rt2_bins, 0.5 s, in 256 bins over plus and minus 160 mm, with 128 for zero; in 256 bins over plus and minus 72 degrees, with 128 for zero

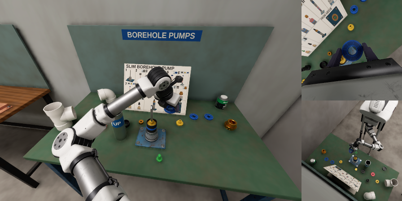R 712 -53 283, 42 -29 -86, -57 -82 0, 63. Base. Head 5 36. Camera 257 8 647, 80 7 -59, 9 -100 0

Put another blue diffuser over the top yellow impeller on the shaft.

0 138 195 140 128 128 131 131 128 128 128 128 128
